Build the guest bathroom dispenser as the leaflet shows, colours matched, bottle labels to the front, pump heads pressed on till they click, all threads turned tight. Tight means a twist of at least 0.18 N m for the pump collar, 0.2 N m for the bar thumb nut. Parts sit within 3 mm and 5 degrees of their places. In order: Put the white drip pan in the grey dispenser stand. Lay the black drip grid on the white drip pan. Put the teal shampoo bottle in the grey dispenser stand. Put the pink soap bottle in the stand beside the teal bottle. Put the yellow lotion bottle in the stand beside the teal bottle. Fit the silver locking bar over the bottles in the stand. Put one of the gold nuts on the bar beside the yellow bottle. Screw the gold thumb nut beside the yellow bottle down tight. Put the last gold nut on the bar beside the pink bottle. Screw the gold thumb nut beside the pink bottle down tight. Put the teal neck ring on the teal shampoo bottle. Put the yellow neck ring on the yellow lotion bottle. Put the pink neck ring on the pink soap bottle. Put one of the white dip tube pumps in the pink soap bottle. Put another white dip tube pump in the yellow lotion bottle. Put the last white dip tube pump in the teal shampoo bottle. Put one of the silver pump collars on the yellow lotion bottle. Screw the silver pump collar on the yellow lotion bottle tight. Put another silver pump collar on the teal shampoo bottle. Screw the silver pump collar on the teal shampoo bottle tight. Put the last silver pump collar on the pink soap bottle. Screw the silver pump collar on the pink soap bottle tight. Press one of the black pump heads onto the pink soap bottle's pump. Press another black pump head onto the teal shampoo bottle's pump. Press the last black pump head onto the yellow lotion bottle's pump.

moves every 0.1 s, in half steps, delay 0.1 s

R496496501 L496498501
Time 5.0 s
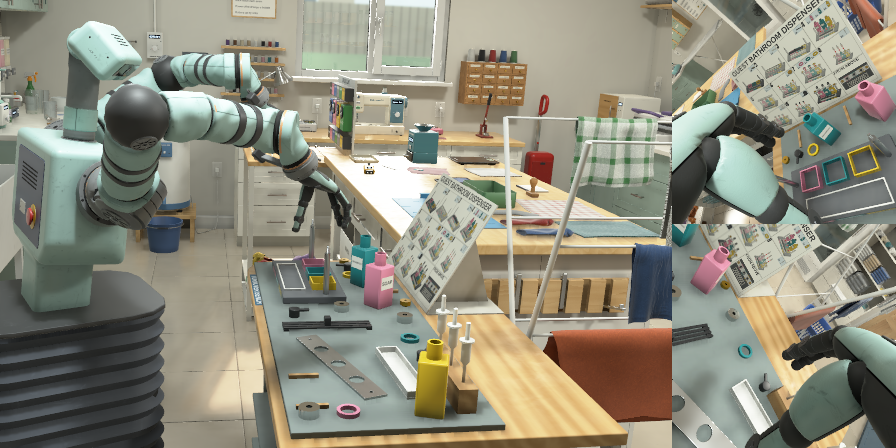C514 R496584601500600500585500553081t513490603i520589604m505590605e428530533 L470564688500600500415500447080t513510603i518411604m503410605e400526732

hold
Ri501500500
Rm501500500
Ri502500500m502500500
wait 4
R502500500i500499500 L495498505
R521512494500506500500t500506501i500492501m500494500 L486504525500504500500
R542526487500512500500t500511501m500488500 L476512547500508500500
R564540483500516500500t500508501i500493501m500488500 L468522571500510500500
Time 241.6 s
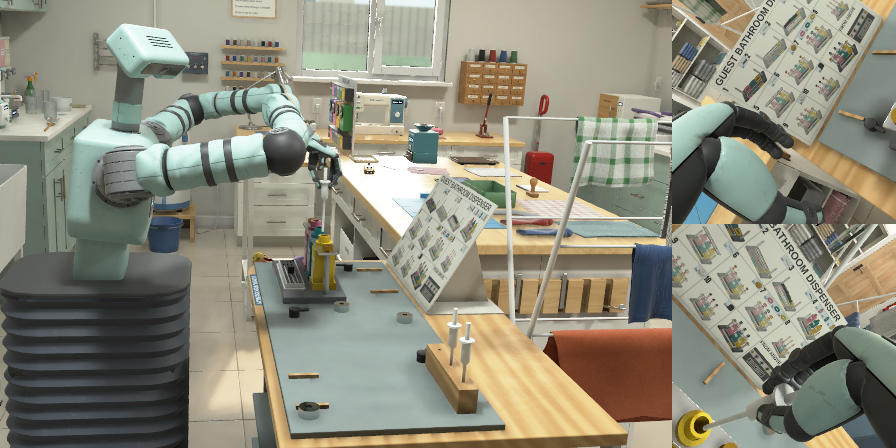C514 R498584702509599492598493516009t513526604i520545605m505549605e476554628 L487587781500600500402500519052t512493604i520429605m505428605e398555817

R500490500506502511500
R500490500508500511500
R500490498508500509500
hold
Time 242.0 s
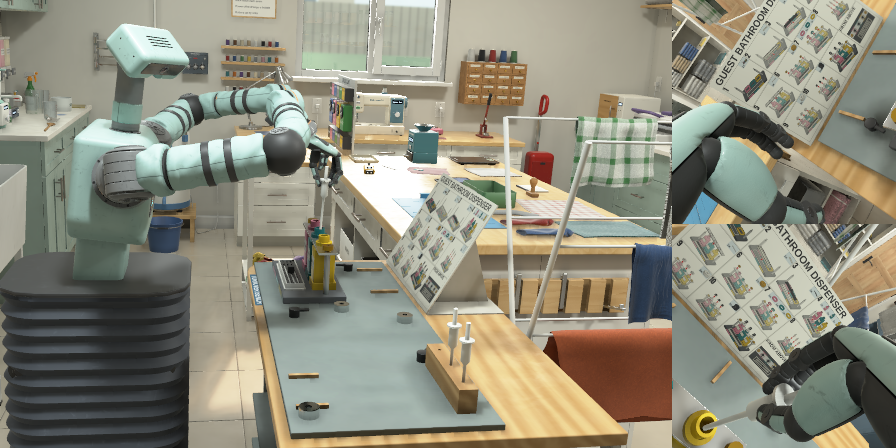C514 R498583703502600496599498515009t513526604i520545605m505549605e476555627 L487587781500600500402500519052t512493604i520429605m505428605e398555817

hold
hold
R496516501502500502500
R494534501503500504500
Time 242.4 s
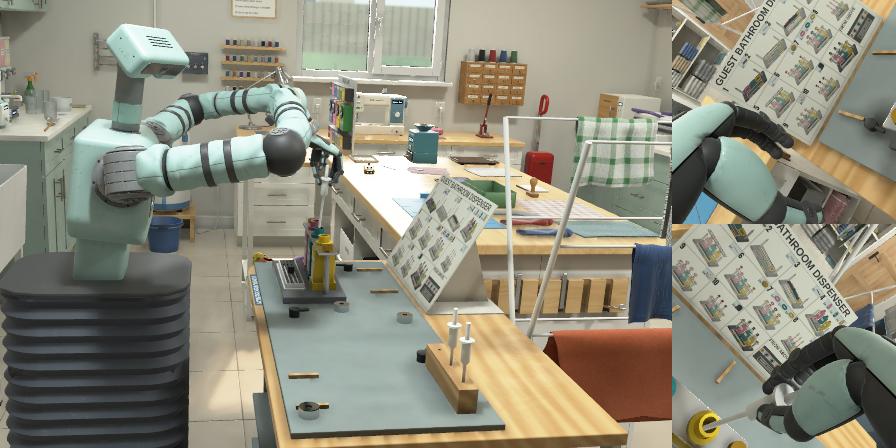C514 R499582703500600497599500515009t513526604i520545605m505549605e476555627 L487587781500600500402500519052t512493604i520429605m505428605e398555817

R496550499
R497560496
R497562496e505556495
R497560496
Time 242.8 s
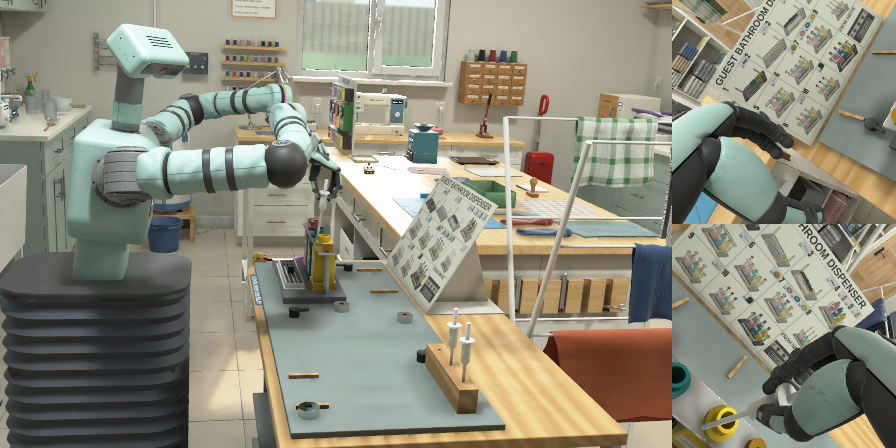C514 R498593703499600498599502515009t513526604i520545605m505549605e477561626 L487587781500600500402500519052t512493604i520429605m505428605e398555817

R498546498
R498530498
R498526498
R498528498t502510498m499490495
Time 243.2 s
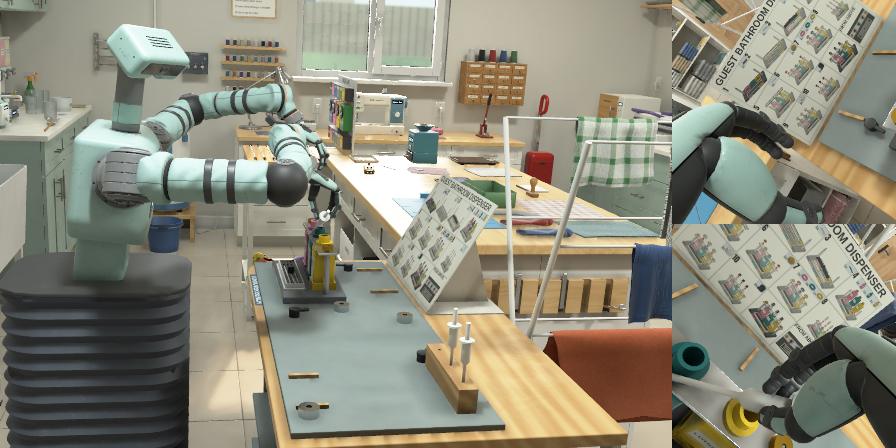C514 R498605703498600498599502515010t511525604i520545605m505550606e477571626 L487587781500600500402500519052t512493604i520429605m505428605e398556817

R497530496
R497528496t502507499i499497499m500498500
R498518498i499496499
R498506498t500498502i500498501m501501503
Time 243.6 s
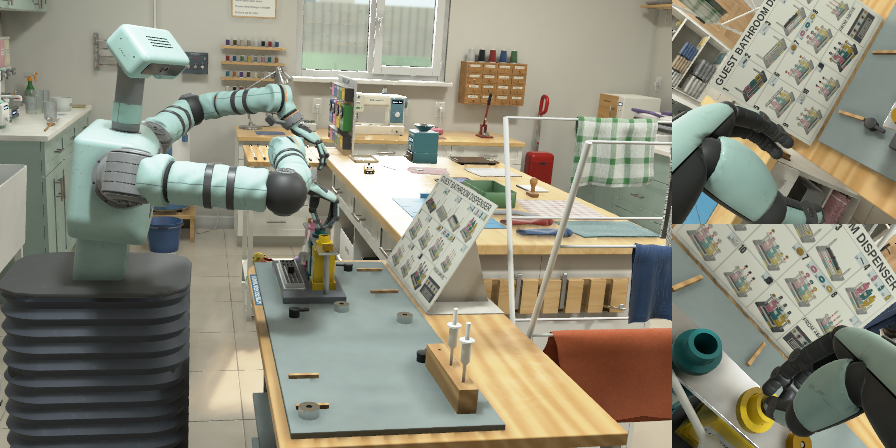C514 R498611703498600498599502515000t512534602i520544604m504541602e477575625 L487587781500600500402500519052t512493604i520429605m505428605e398556817

Rt500499502i501499501
Rt500500502
Rt500503501
Rt500504500m500499500
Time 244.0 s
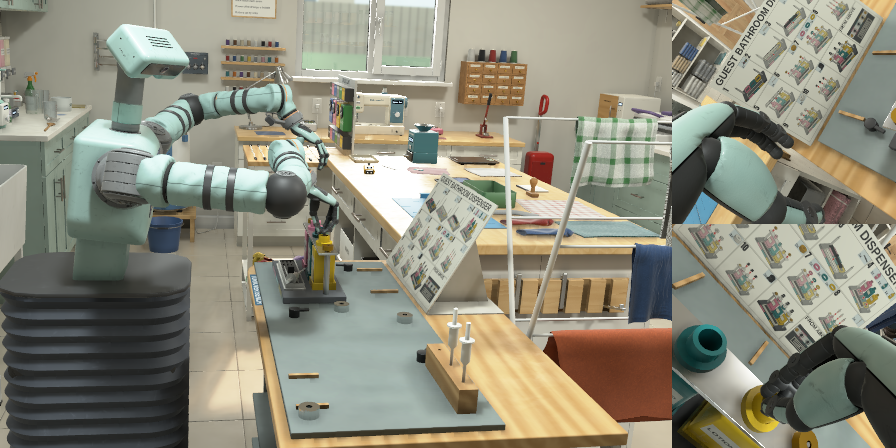C514 R498612703499600498599502515000t512533604i520542605m505543605e477575626 L486587781500600500402500519052t512493604i520429605m505428605e398556817

Rt501504498i499498499m500497499
R498486498t501508497i499496499m499495498
R497468496t501506498i499497499m499497499
R497454496t501509497i499495498m499496498
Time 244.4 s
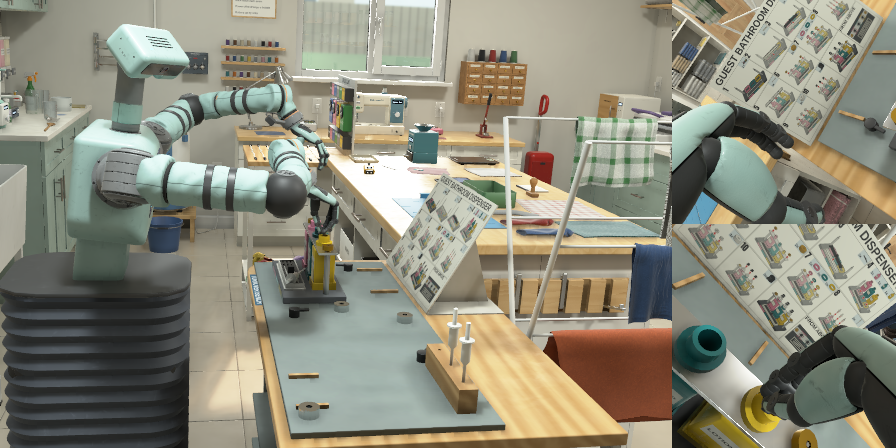C514 R498611703499600498599502515000t513535604i520542605m505542605e477575626 L487587781500600500402500519052t512493604i520429605m505428605e398556817

R498450498t501510496m500495497
R498440498502500500500i499496498
R497430496i499498499m500496498
R499426496502500498500
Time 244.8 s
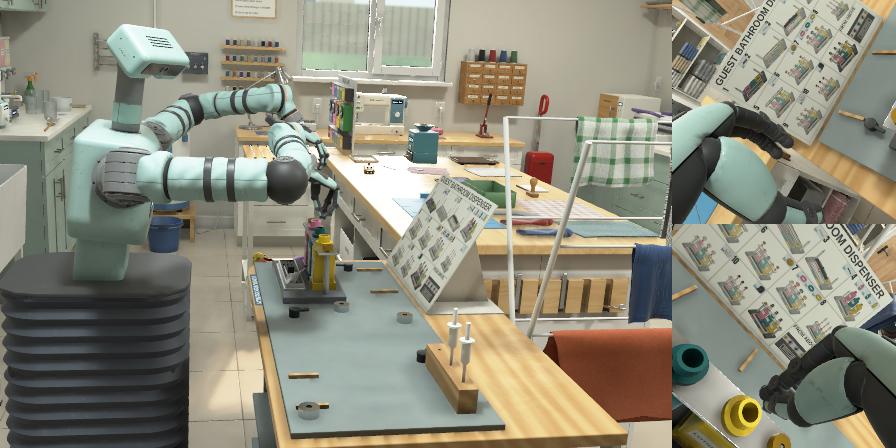C514 R498601703499600499599502515000t512535604i520539604m505541605e477567626 L487587781500600500402500519052t512493604i520429605m505428605e398556817

R498424498e496462503
R497434496502500500500t501506498i499500500m500498499
R497450496t501503499i500501500m500499499
R498468498
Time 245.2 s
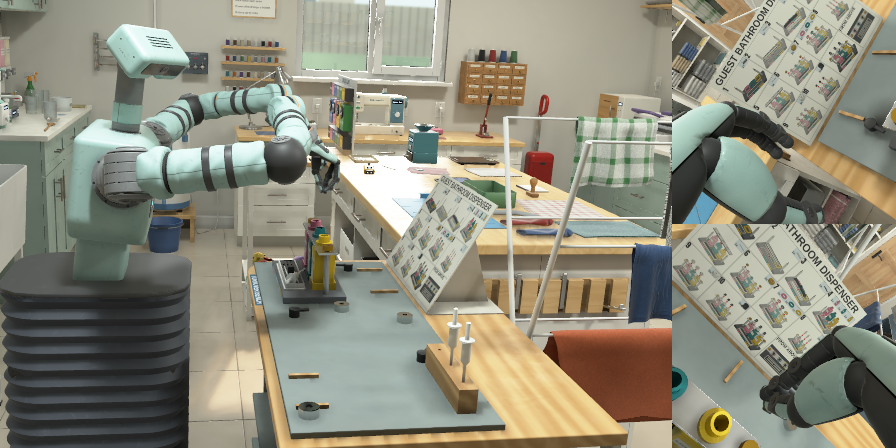C514 R498585703500600500599500515000t512535604i519539604m505541605e476557626 L486587781500600500402500519052t512493604i520429605m505428605e398556817

R498486498i501501500m499499500
Rt500503499
hold
Rm500499499 Lt500498500i500501500
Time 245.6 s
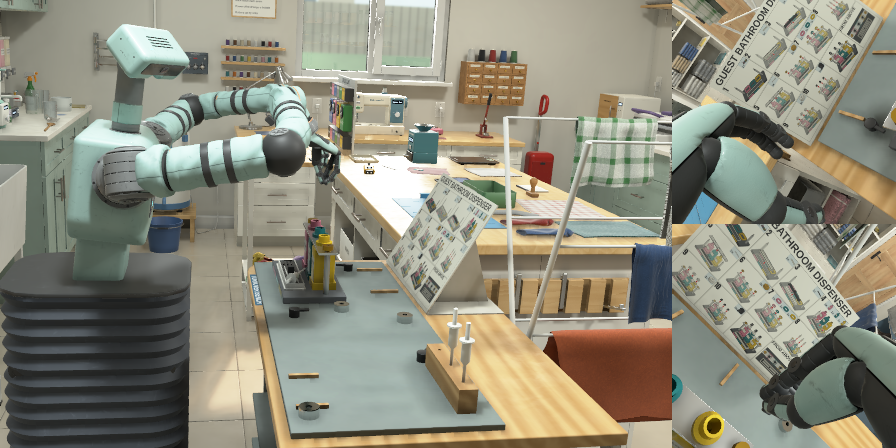C514 R498582703499600500599501515000t512534604i520539605m505541605e476555626 L487587781500600500402500519052t512493604i520429605m505428605e398556817

R501498482500498500500 L497502480502500500500t500494500i500505500m500505500
R505500457500494500500 L494512454504500499500
R508504430502490500500 L491522426508502499500t500495500i500505500m500505500
R510504409502486500500e489540415 L490528406510502498500t500496500i500505500m500505500
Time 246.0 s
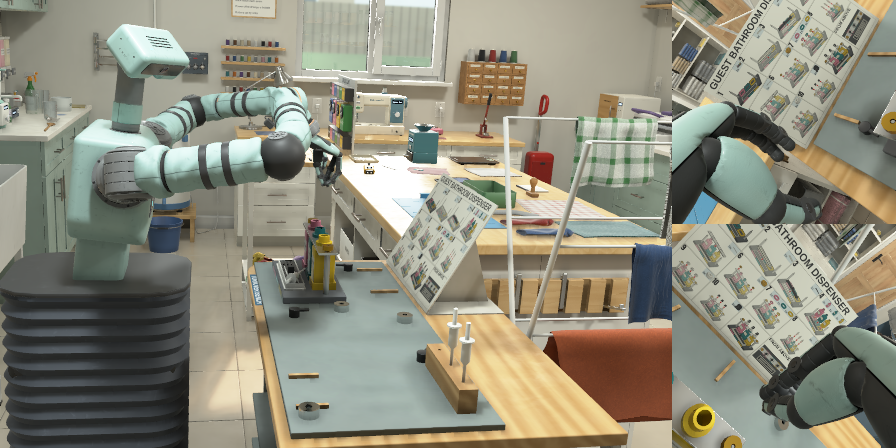C514 R499582697500600500598500519000t512534604i520539605m505541605e476556622 L486589775501600502402500519043t513488604i520433605m505432605e400556817

R511504401500486500500e482544410 L490530396510502496500t500499500i500501500m500501500
R513506398500486500500e475542413 L488532395510502496500t500495500i500502500m500502500
R511506401498484500500 L488534397510502498500t500499500i500502500m500502500
R511506401498484500500 L488534397508502499500t500498500m500502500
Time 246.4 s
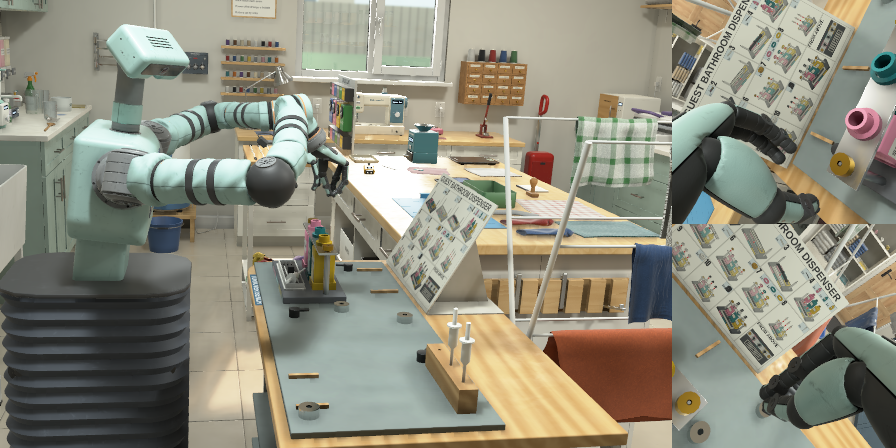C514 R502584676500600501596500529000t512534604i520539605m505541605e472565601 L485597753503599510402500521037t513485604i520436605m505435605e413560813

R513506400500486500500m500498499 L488532395508502497500t500494499i499504499m500504499
R513506400500486500500e448534426 L488532395510502496500t500498500i500501500m500501500
R511506403498486500500e448530436 L488532397510502498500t500501500
R510506407498486500500e450522446 L488534397510502498500
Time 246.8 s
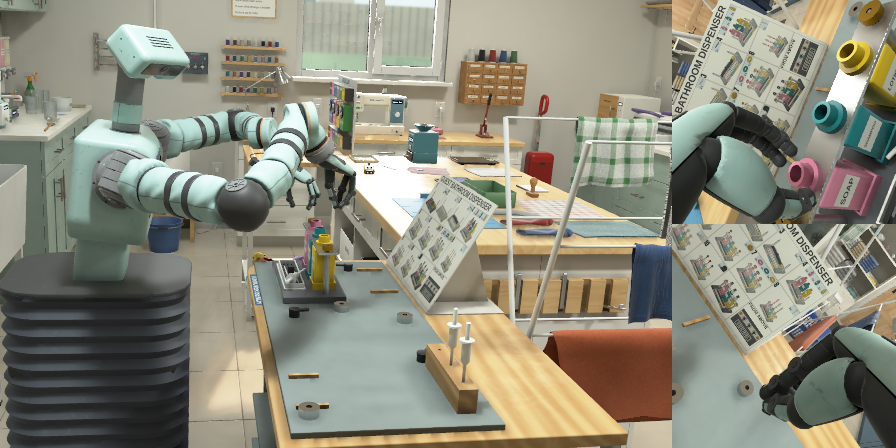C514 R506586651500600501591499542000t512534604i520539605m505541605e459573579 L483606727504598518402500522031t513482604i520438605m505438605e438563796

R509504423500488500500e458518459 L488534398510502496500i500499500
R506502444500492500500e469512471 L488534398510502496500t500501500
R503498469498496500500e483506485 L489540404508502499500
R500496488498498500500 L489550417506502499500
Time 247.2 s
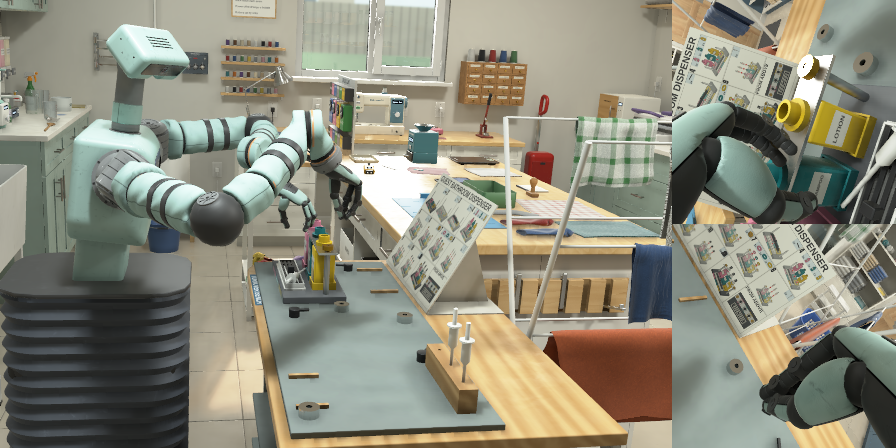C514 R509587638500600501588499548000t512534604i520539605m505541605e452576572 L482613707506597525403500523034t512484604i520437605m505438605e450564779

L490562443504502499500
L493572473502502498500
L497566494
L498548502
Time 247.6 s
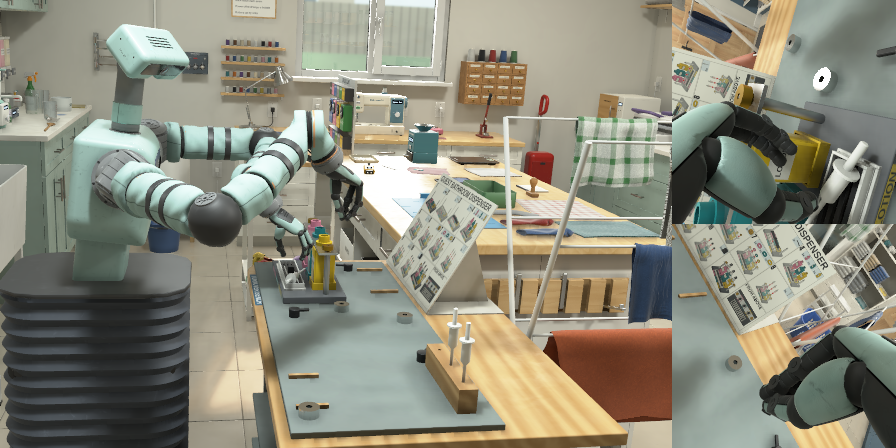C514 R509587637500600500588500548000t512534604i520539605m505541605e451576571 L481630696507595529403500524034t512484604i520437605m505438605e457574763

L496528503
hold
hold
hold
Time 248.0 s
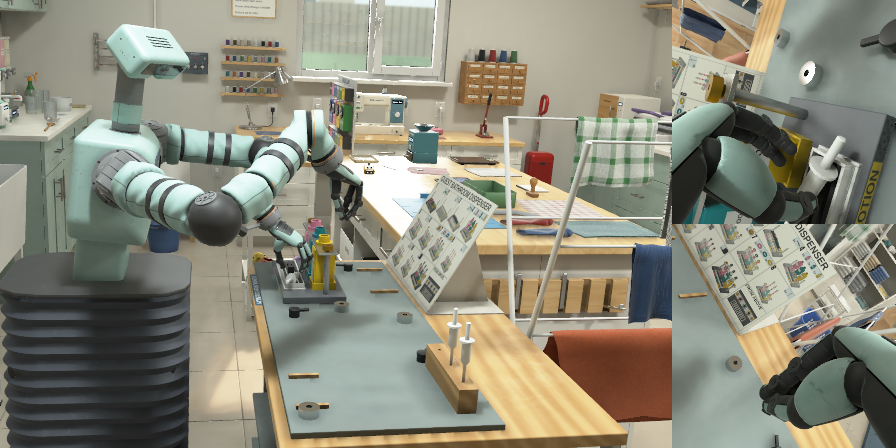C514 R509587638500600500588500548000t512534604i520539605m505541605e451576571 L481633696507596528403500524034t512484604i520437605m505438605e457577763

L498498502
hold
hold
R497496507 L499498504
hold
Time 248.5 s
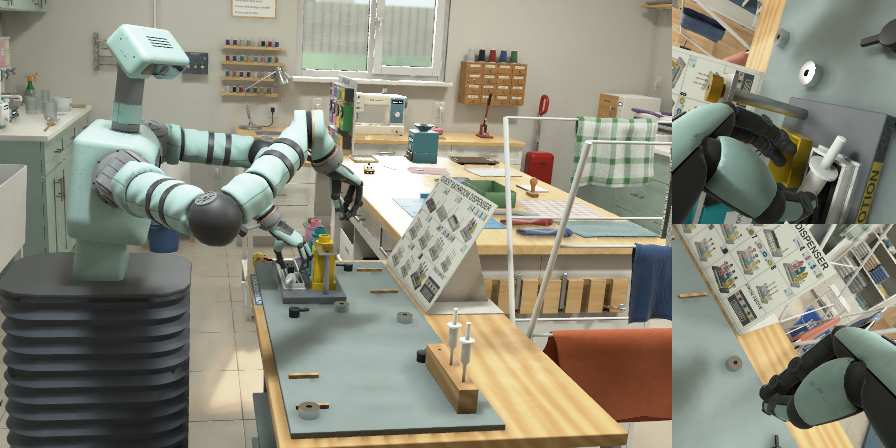C514 R509587638500600500588500548000t512534604i520539605m505541605e451576571 L481634696507596528403500524034t512484604i520437605m505438605e457577763

hold
R496498503
hold
Lt500499500i500501500m500501500
L497508505t500495500i500505500m500505500
L497522507500502500500
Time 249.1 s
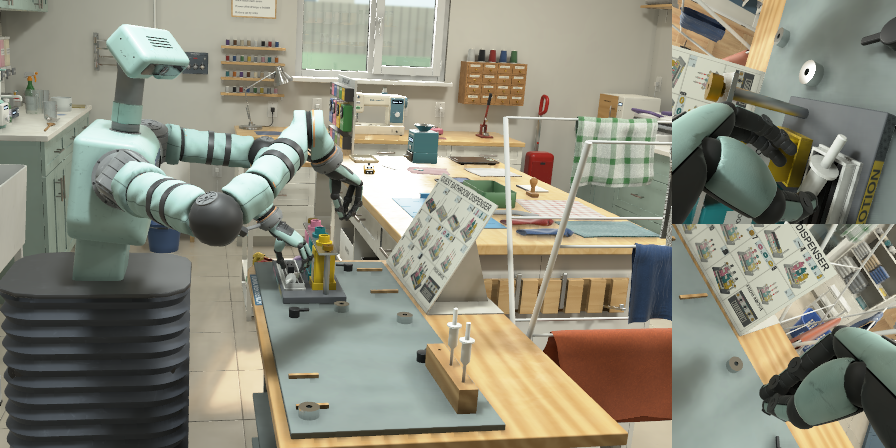C514 R509587638500600500588500548000t512534604i520539605m505541605e451576572 L481634696507596528403500524034t512484604i520437605m505438605e456577764

L499528508i500505500m500505500
L499526508t500496500i500505500m500505500
L499514506i500505500m500505500
Lt500496500i500505500m500505500
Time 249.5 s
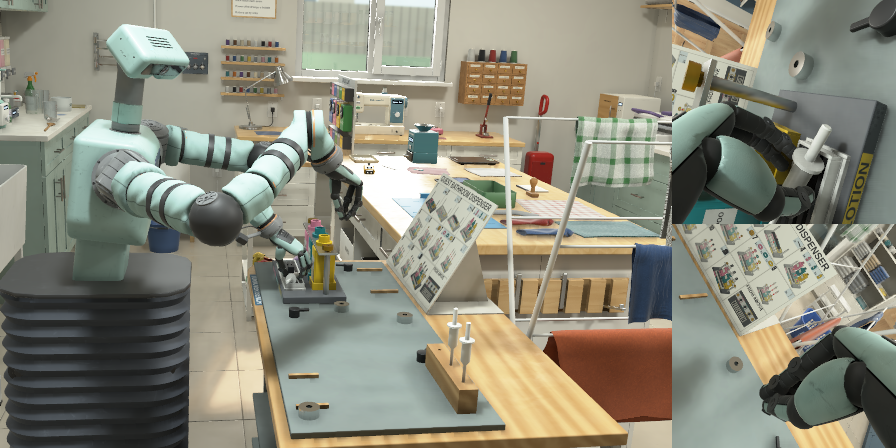C514 R509587638500600500588500548000t512534604i520539605m505541605e451576572 L481640698507596528403500525021t513479604i520444605m505445605e455582765

L498498502t500501500i500505500m500505500
Li500505500m500505500
Li500505500m500505500
Li500505500m500505500
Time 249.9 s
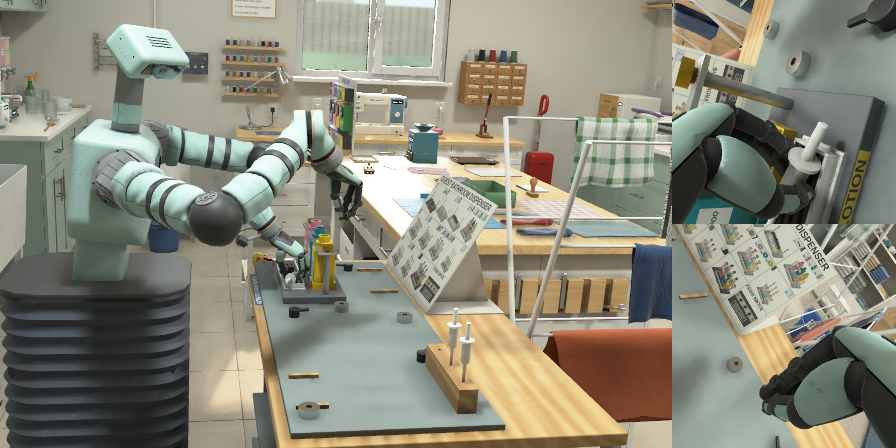C514 R509587638500600500588500548000t512534604i520539605m505541605e451576572 L481640698507596528403500525015t512478604i520449605m505450605e455582765

L496498501i500506500m500500499
Lt500495499i499502499m500501499
Lt501489498i499502498m500502498
Lt501485497i498504498m500505498
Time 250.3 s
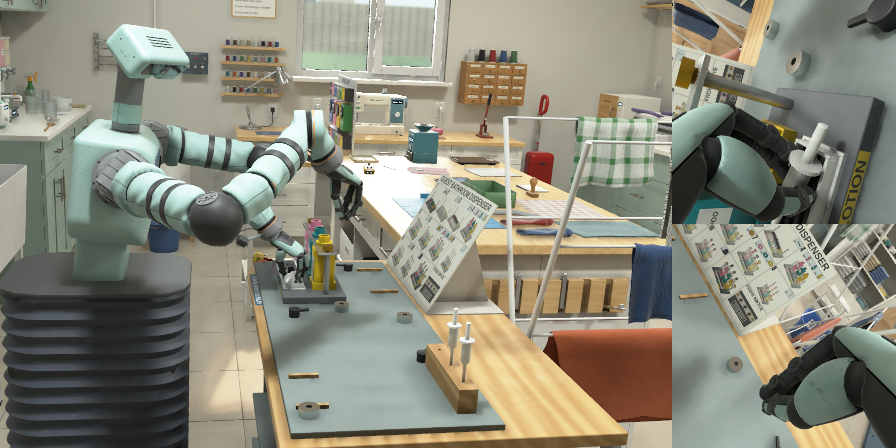C514 R509587638500600500588500548000t512534604i520539605m505541605e451576572 L481640698507596528403500525014t512479604i520453606m505452605e455582765

Lt502487497i499504498
L498496502t501492498
L498486502
L498470502
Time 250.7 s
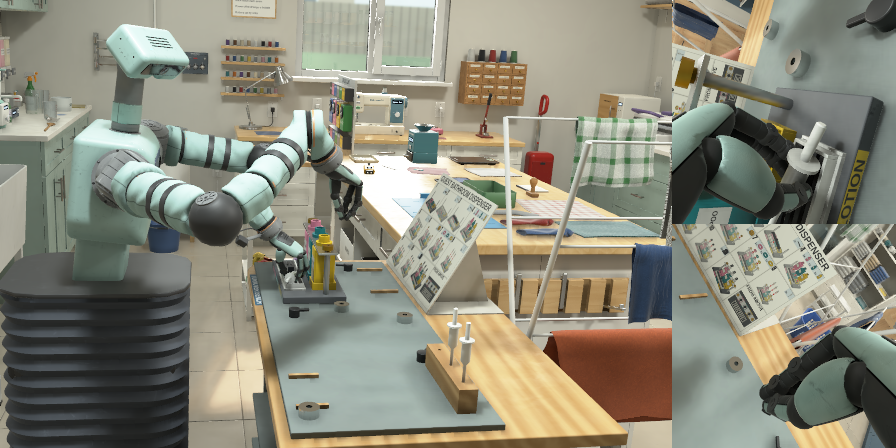C514 R509587638500600500588500548000t512534604i520539605m505541605e451576572 L481640698507596528403500525011t512476604i520452605m506452605e455582765

L498464500
L498466500
L496476503
L496488503
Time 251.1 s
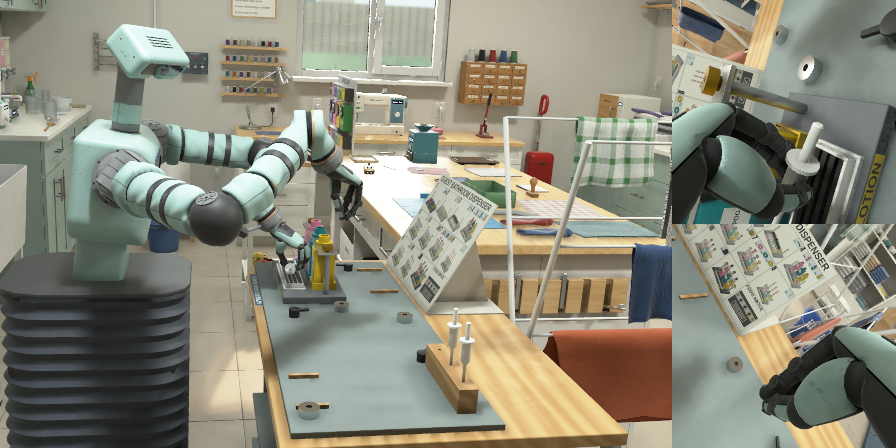C514 R509587638500600500588500548000t512534604i520539605m505541605e451576572 L481634698508596528403500525012t512477604i520453605m506452605e456578765

hold
R498496502 Li500503499
L498496500
L498476500
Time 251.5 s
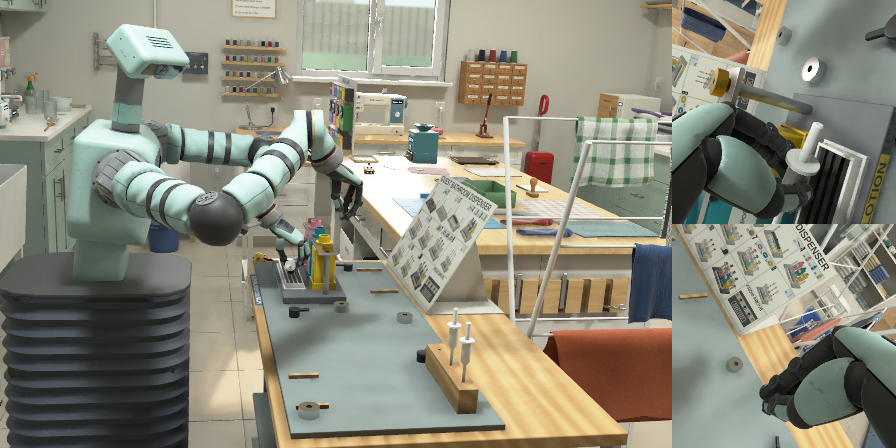C514 R509587638500600500588500548000t512534604i520539605m505541605e451576572 L481633698507596528403500525012t512477604i520453605m506452605e456577765

L498450502
L499424506496500501500
L500406512490500502500
L504410524481500505500t501490498m499505498
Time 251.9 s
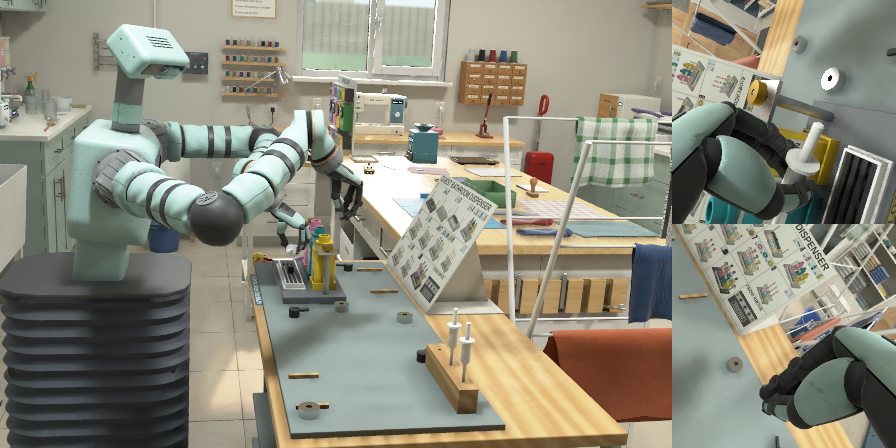C514 R509587638500600500588500548000t512534604i520539605m505541605e451576572 L482618699507597525403501525012t512477604i520453605m506452605e455566769

L508422535471500507500t501489498i499504499m499506498e470492574
L512436543467500508500t502488497i499505499m499506497
L512448543465500508500m500507497
L511454541465500508500
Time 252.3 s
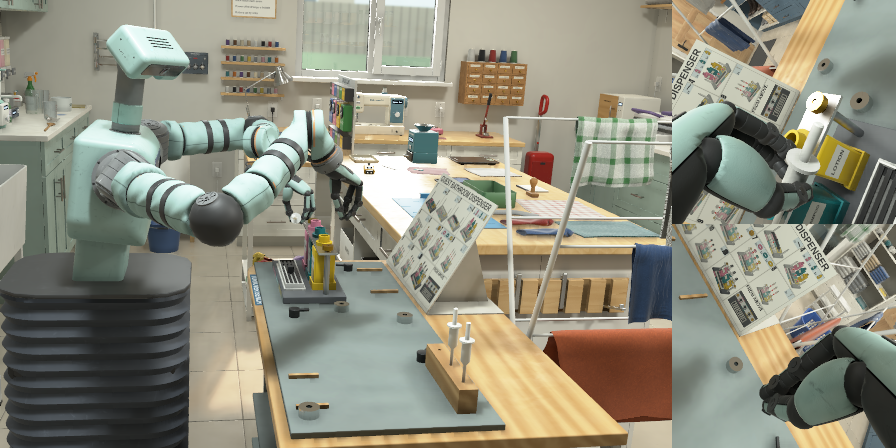C514 R509587638500600500588500548000t512534604i520539605m505541605e452576572 L483605705502600504403501525011t513476604i520452605m505452605e449565782

Rt501504499 L511456541467498508500t501488497
L511456541465498508500
L511458541465500508500t500490497m499506497
L511466541465500506500t500488497
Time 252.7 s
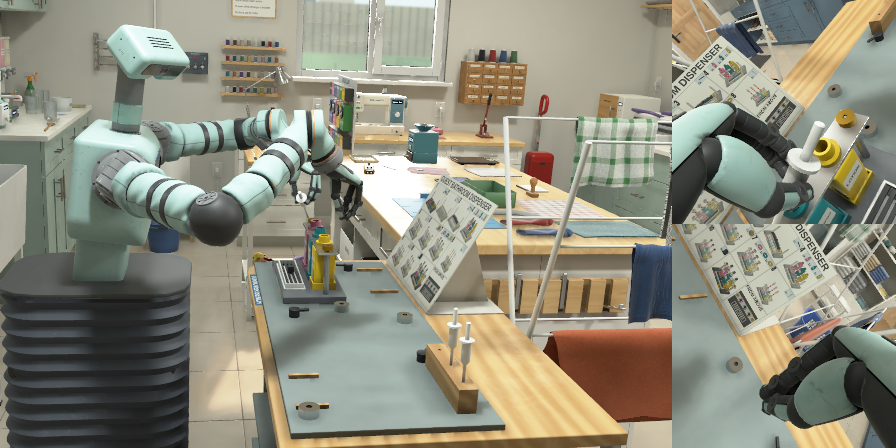C514 R509587638500600501588500548000t512534604i520539605m505541605e451576572 L486595713497597477403502524011t513476604i521453606m506453605e439568796

L511472541465500506500
L511476539465500508500
L511480539465500508500
L511484539465500508500
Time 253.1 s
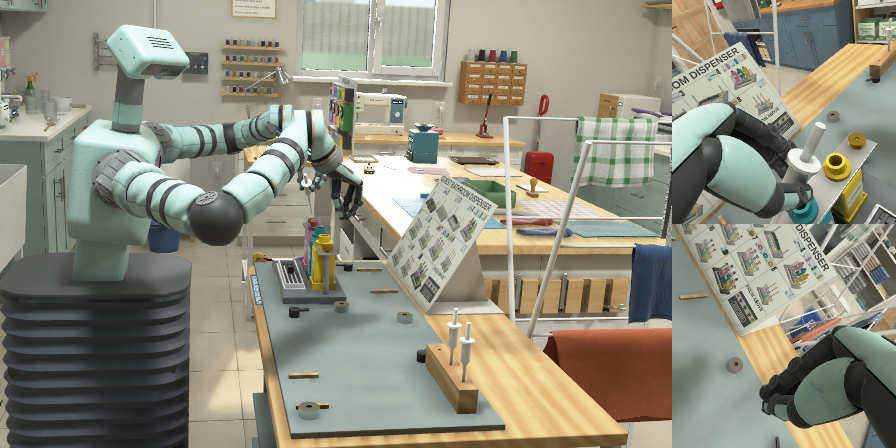C514 R509587638500600500588500548000t512534604i520539605m505541605e451576572 L489589722491586449403504523011t513476604i521453606m505453605e427575807

L511486539465500508500
L511488539465500508500
L510488537465500508500t501489497i499504498
L512490536465500508500t501488496
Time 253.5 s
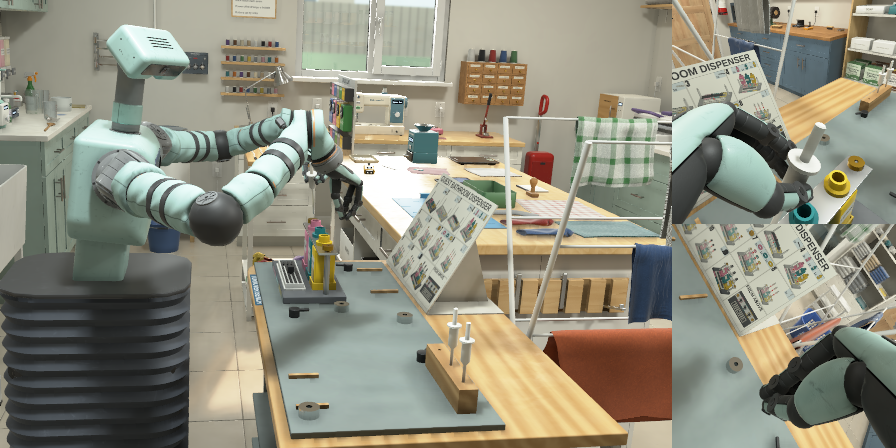C514 R509587638500600500588500548000t512534604i520539605m505541605e451576572 L492586730487568428403505522011t513476604i521453605m505453605e420582810

L512490536465500506500t501490497
L510490535467500506500t501489497
L507494531473500507500t501488497
L503506520481500505500
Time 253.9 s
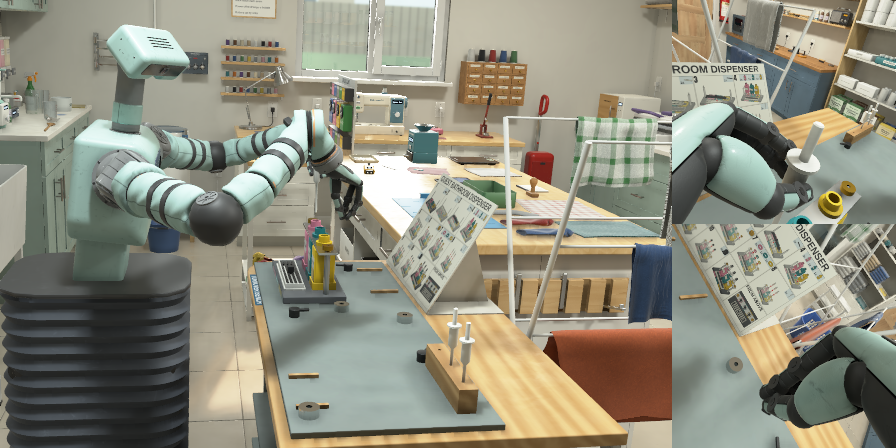C514 R509587639500600500588500548000t512534604i520540605m505541605e451576572 L494583737484550415402506521011t513476604i520453605m505453605e417588811

L501518508490500502500t501492498i499503499m500505498
Rt500503499 L498516502496500501500
hold
hold
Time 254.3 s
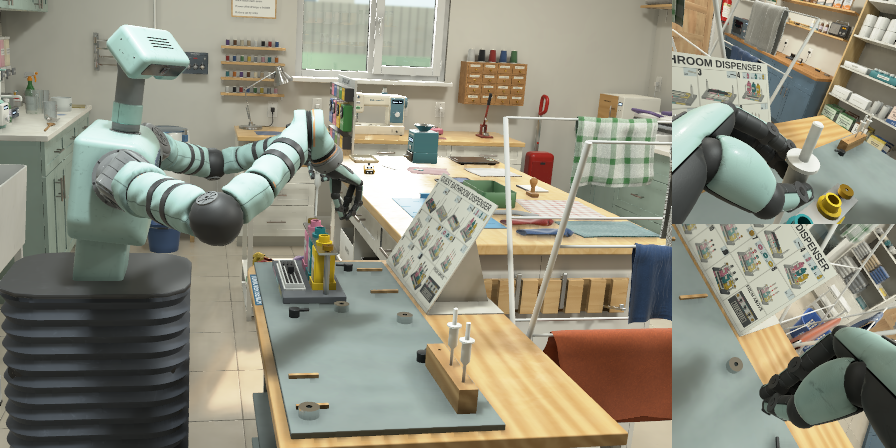C514 R509587639500600500588500548000t512534604i520540605m505541605e451576572 L494587739483543411402505521011t513477604i520452605m506453605e415594810

hold
hold
L498496498
L497496496
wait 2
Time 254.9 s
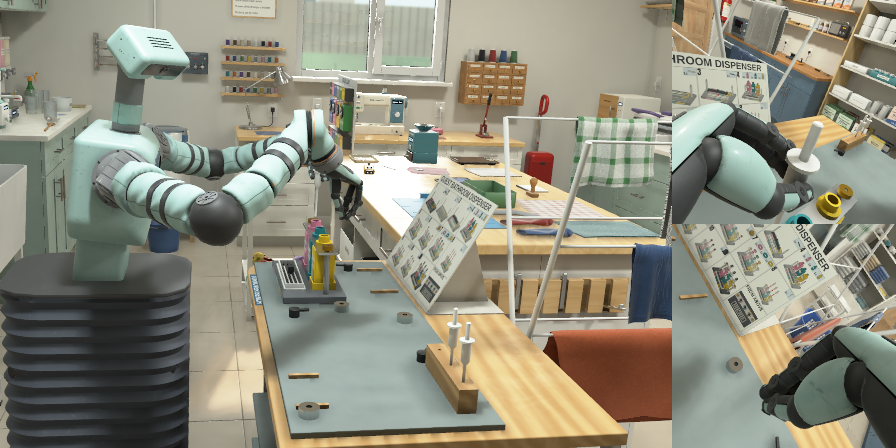C514 R509587639500600500588500548000t512534604i520540605m505541605e451576572 L494586738483543411402505521012t513477604i520452605m506453605e415594810

L496506501500498498500
L494518503499496496500
L496530503499498496500
L498538500
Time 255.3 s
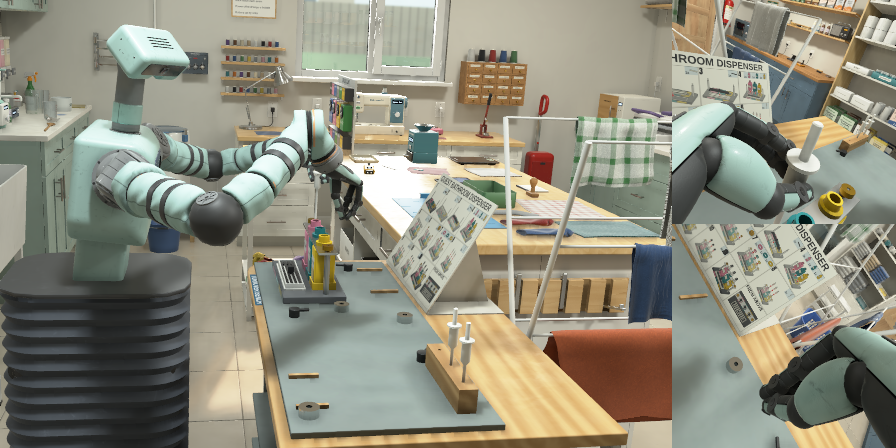C514 R509587638500600500588500548000t512534604i520540605m505541605e451576572 L494589738485544411402507519012t513477604i520452605m506453605e414595810

L498548500
L498556498
L498558498
L498554500
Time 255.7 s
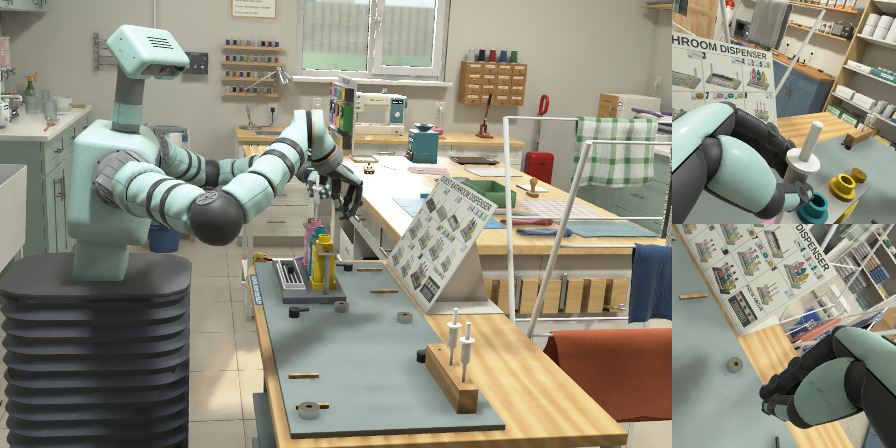C514 R509587638500600500588500548000t512534604i520540605m505541605e451576572 L494600738486543411402507519012t513477604i520452605m506453605e412602809

L498540500
L496526499
L496518501t500492498i499502500
Rt501504499 L498512500
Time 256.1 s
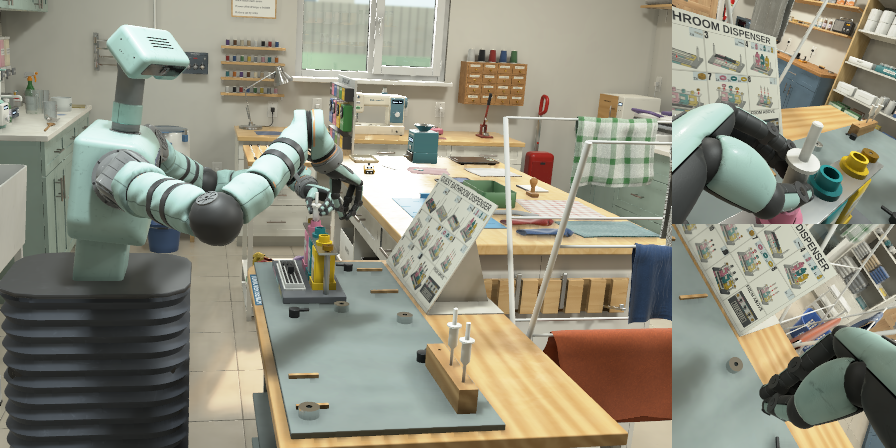C514 R509587639500600500588500548000t512534604i520540605m505541605e451576572 L494609738486543411402507519012t513477604i520452605m506453605e410608807

L498506500
hold
hold
hold
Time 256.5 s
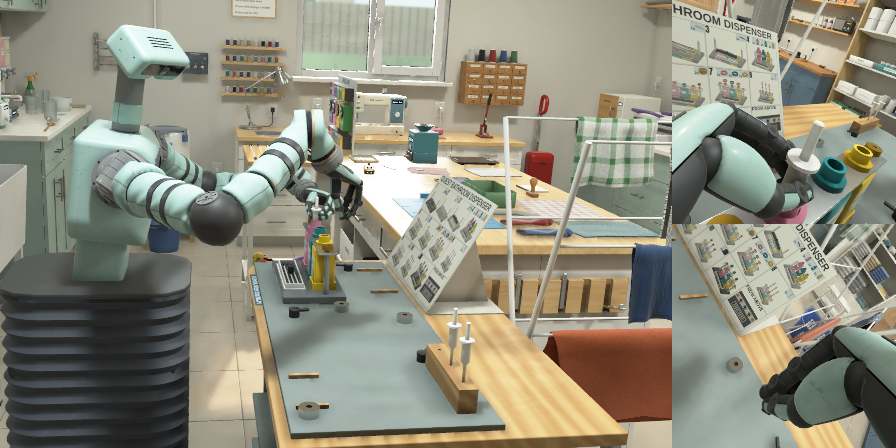C514 R509587638500600500588500548000t512534604i520540605m505541605e451576572 L494612739486543411402507519012t513477604i520452606m506452605e409609806

Lt500496499i500502499m499503499
L498498498t500501500i500501500m500501500
Li500499500m500499500
L498498500t500501500i500498500m500498500
Lt500502500i500497500m500497500
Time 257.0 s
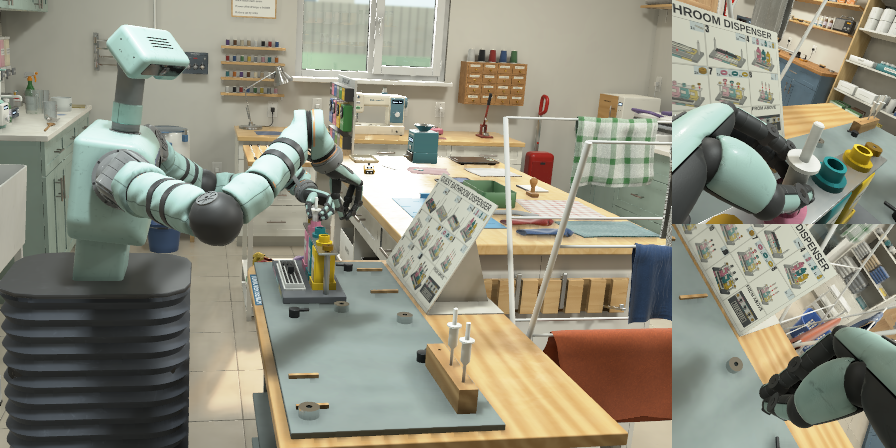C514 R509587638500600500588500548000t512534604i520540605m505541605e451576572 L494612738486544411402507519014t513478604i520451606m506452605e409609806

Lt500503500i500496500m500497500
Lt500508500i500488500m500489500
Lt500511500i500485500m500485500
Lt500509500
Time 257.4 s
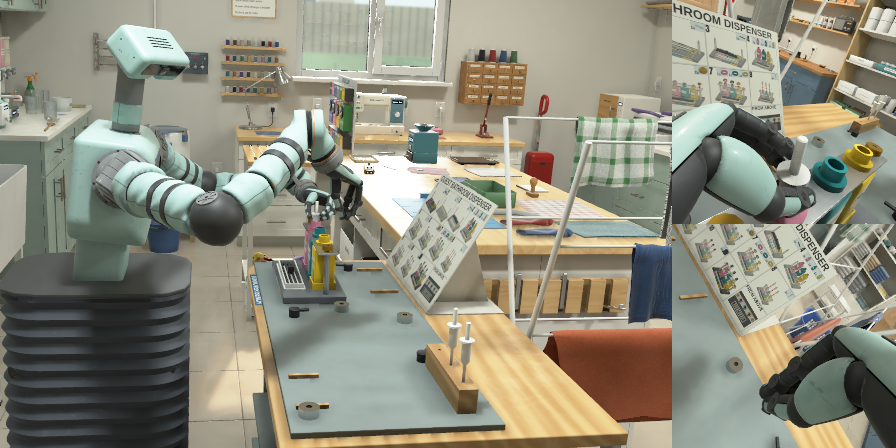C514 R509587638500600500588500548000t512534604i520540605m505541605e451576572 L494612739486543411402507519022t513481604i520446606m506447605e409609806

Lt500504500
Lt500499500
hold
L498498500
L498500500
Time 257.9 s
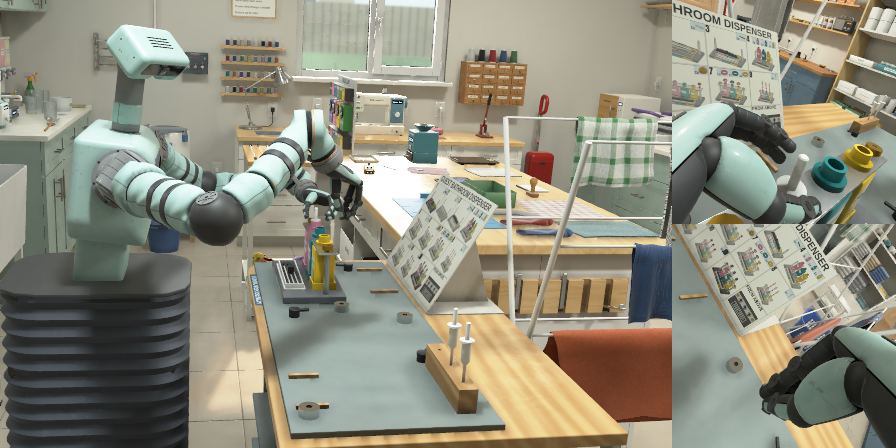C514 R509587638500600500588500548000t512534604i520540605m505541605e451576572 L494612739486543411402507519041t513488604i520434606m506434605e409609806

L498502498
L498504498
L498502500
hold
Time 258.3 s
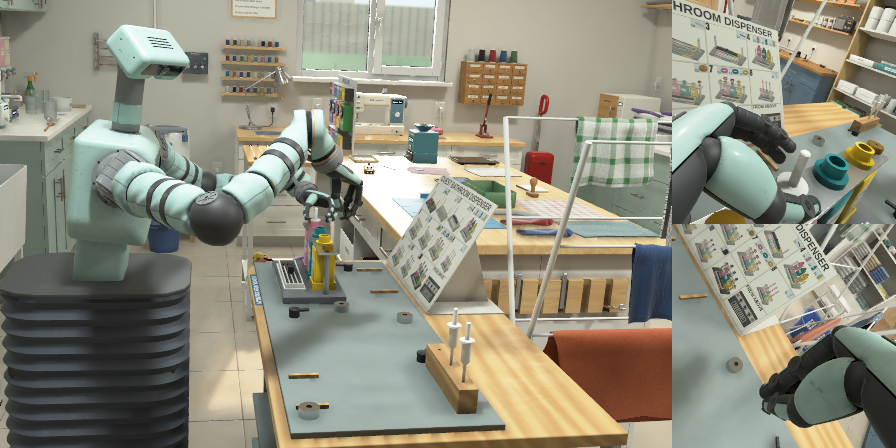C514 R509587638500600500588500548000t512534604i520540605m505541605e451576572 L494613738486543411402507519040t513487604i520434606m506434605e409609806

L498486500
L496466499
Ri499499500 L496452499
L498448500502500500500
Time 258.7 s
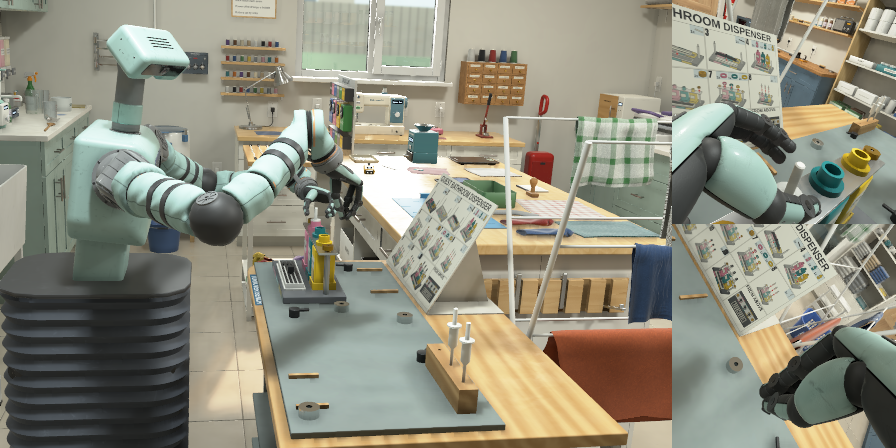C514 R509587639500600500588500548000t512534604i520540605m505541605e451576572 L494609738486544411402507519040t513487604i520434606m506434605e410608807

L498452500510500498500
L498460498520500497500
L497466496528500495500
L497472496531500493500
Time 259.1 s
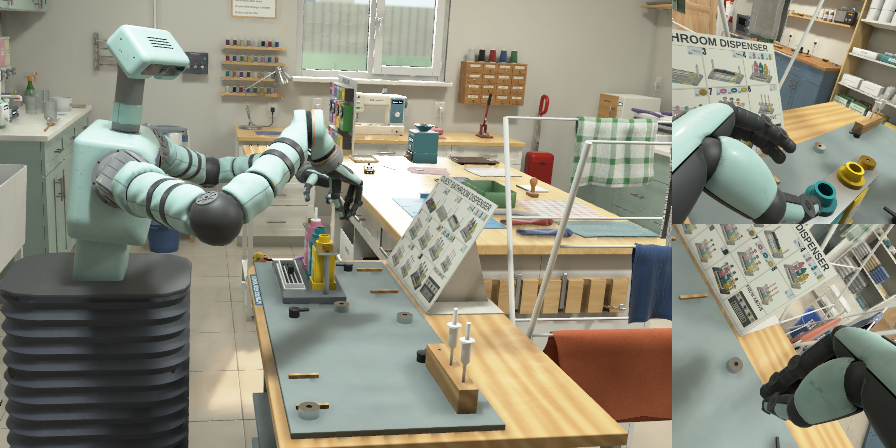C514 R509587639500600500588500548000t512535604i520541605m505541605e451576572 L494600738486553416402507520040t513487604i520434606m506434605e412599810

L495474497533500492500
L495478497535500494500
L497480496535500494500
Rt500504499 L497480496533500494500
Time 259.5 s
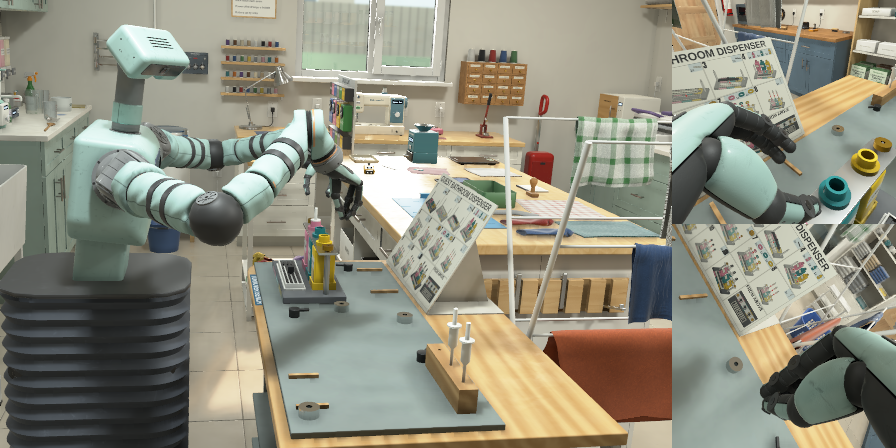C514 R509587638500600500588500548000t512535604i520541605m505541605e451576572 L494596738489573433403506522040t513487604i520434606m506434605e416587812

L497482496535500494500
L497482496535500494500
L495482497535500494500
L497484496533500494500
